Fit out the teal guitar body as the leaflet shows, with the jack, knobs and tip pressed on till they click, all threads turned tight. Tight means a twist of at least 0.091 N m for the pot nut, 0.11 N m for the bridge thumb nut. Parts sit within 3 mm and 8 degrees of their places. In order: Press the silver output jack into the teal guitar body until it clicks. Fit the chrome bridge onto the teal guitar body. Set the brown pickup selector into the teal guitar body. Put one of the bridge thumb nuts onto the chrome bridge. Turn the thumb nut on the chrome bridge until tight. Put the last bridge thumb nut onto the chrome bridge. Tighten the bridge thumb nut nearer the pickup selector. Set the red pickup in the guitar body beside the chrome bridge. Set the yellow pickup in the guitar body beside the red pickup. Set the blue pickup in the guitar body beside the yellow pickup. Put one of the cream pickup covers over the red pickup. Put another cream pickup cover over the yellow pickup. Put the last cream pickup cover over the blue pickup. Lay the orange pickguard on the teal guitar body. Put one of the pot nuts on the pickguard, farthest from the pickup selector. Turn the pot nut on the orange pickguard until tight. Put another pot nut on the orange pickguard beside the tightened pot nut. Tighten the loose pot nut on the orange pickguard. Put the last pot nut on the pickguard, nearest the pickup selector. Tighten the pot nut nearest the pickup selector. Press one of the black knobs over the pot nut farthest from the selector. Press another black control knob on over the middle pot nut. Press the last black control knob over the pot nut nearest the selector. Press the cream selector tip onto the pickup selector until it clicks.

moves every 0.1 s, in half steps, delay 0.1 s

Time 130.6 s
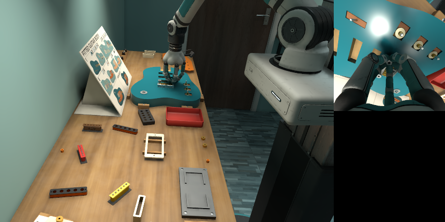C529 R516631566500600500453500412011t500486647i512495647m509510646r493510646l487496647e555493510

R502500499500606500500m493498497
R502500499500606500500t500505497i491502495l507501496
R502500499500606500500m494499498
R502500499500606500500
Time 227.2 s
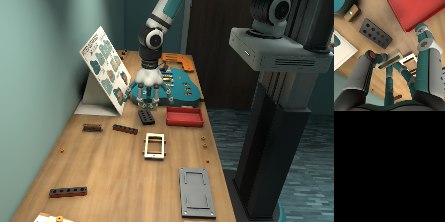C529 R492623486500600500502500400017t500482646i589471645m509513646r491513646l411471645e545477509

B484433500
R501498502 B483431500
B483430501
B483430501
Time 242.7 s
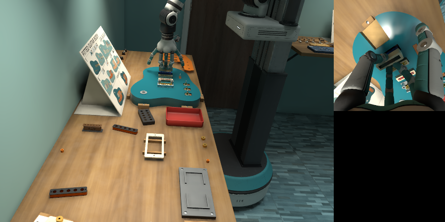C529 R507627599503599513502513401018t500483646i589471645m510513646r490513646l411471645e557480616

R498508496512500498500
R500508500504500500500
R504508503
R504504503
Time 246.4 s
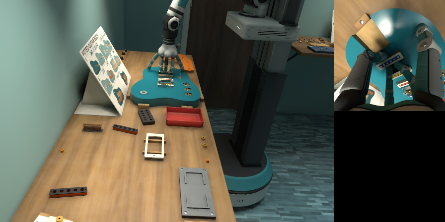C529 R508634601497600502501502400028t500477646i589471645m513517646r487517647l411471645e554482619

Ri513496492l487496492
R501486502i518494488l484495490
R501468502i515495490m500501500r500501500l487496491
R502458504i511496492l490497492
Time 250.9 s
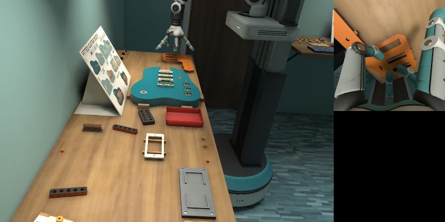C529 R519630683500600500492500600043t500468635i611464631m516522632r483523632l387463629e559474669

R503516510t500503497i502499498m499498499r502498499
R503504501501504502500t500509494i499500501m495493495r505493495l502500501
Rt500501500i502499498m500501500r500500501l498499498
R503498501t500500502r498502502
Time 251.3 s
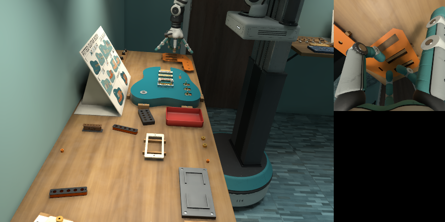C529 R519632685500600500498500600032t500474630i611464631m513518630r486519630l391464633e558476670

R503502501m503504503
R502516499
R499532498
R499546498499500498500
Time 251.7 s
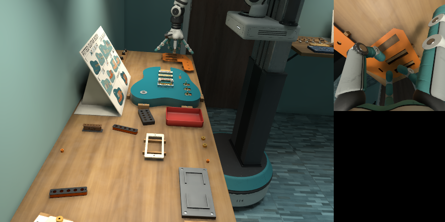C529 R519636684500600500498500600040t500472633i613463629m516522633r484522633l387463629e555479670

R500550500
R502542499
R502526499
R502512499
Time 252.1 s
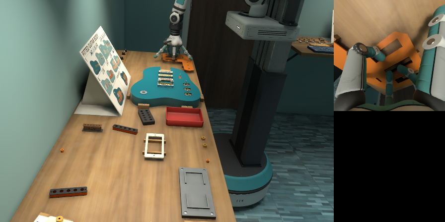C529 R519644684501600500498500600040t500472633i613463629m516522633r484522633l387463629e551485672

hold
hold
Rt500504499m498497500r502498500
R503502501t500506499m497496500r503496500
Rt500505500
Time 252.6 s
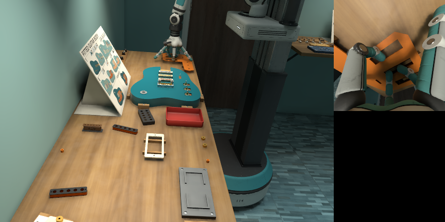C529 R519645684500600500498500600036t500474633i613463629m515521632r484521632l387463629e550486672

Rt500499500m497497500r503497500
R504502498t500502498m499498499r502499499l501500500
Rt500503498i498501501r502498499l502501502
Rt500504498i497501502m499498499r501498499l502501502
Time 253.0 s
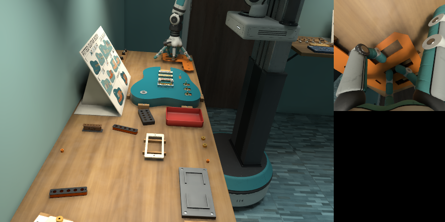C529 R519645684500600500498500600031t500476632i613463629m513519632r487519632l388463630e550486672

Ri497501502l502501502
Rt500504498m499497498r501497498l502501502
Rt500505498i501499499m498496498r501496498l503501502
Ri502499498
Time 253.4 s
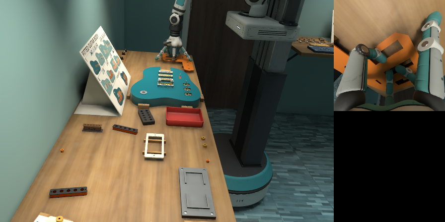C529 R519645684501600500498500600031t500477632i605466636m513519632r487519632l389464631e550486672

Rt500506497m498495497r502495497l503501503
Ri502500498m498494497r502494497l506502505
hold
Rt500507496i502499498m497493496r502493496
hold
Rt500509495m497492495r503492495l506502505
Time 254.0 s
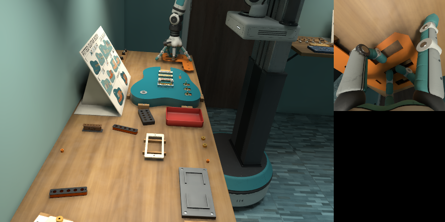C529 R519645684501600500498500600030t500477632i602466638m513519632r487519632l391465632e550486672

hold
Ri503499498m496491495r503491495
Rt500510494r503491494
hold
Rt500511493i501500499m496490494r504490494
hold
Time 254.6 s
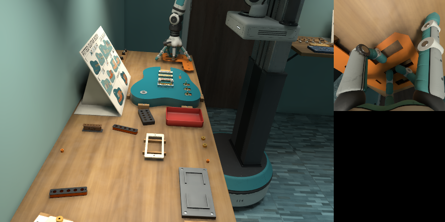C529 R519645684501600500498500600030t500477632i604466637m513519632r487519632l391465632e550486672

Rt500512492m495489493r504489493
Ri501500499r504488492
Rt500513491m495488492
hold
Rt500514491i503499498m494487492r505487491
hold
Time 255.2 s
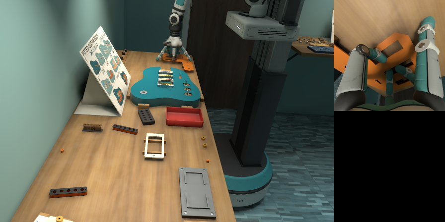C529 R519645684501600500498500600030t500477632i600468640m513519632r487519632l391465632e550486672

Rt500515490i502499498m494486491r505486490
hold
Rt500516489m494485490r506485490l506502505
Ri505498495l499500499
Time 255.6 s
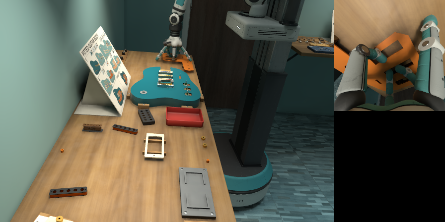C529 R519645684501600500498500600030t500477632i601467639m513519632r487519632l391465633e550486672

Ri506498494l498499498
Ri508498493l497499497
Ri507498494
Rl499500500
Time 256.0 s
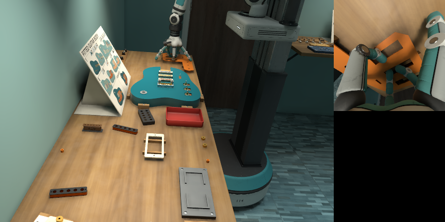C529 R519645684501600500498500600030t500477632i608465633m513519632r487519632l389464630e550486672

Rl501500501
Rl502501502
hold
hold
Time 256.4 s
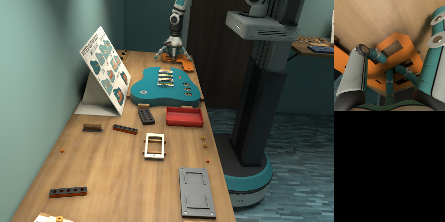C529 R519645684501600500498500600030t500477632i611464630m513519632r487519632l390464631e550486672

Rl499500499
Rl496499496
Rl495498495
hold
R503500501l497499497
R503496501l502501502
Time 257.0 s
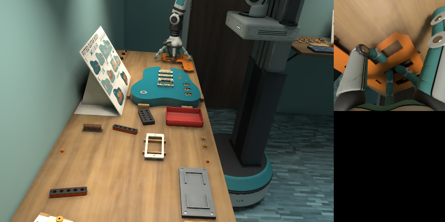C529 R519645684500600500498500600030t500477632i611464630m513519632r487519632l386463628e550486672

R504490498
R504486498
R503482501
R501478502
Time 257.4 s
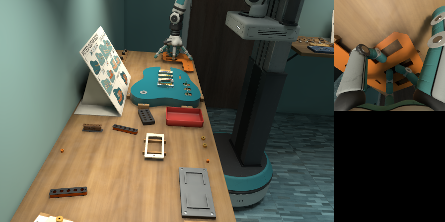C529 R519643684500600500498500600029t500476633i611464630m512518632r488518632l388464630e551485672

R503480501
R502488499
hold
hold
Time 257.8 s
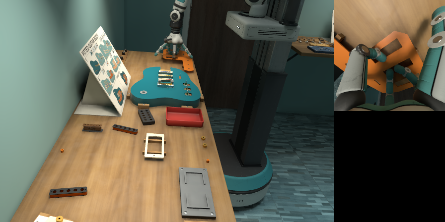C529 R519640684500600500498500600027t500476634i611464630m511517631r490517631l388464630e553482671

hold
hold
hold
R502498499
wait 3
R502476499
R502454495
R501436472
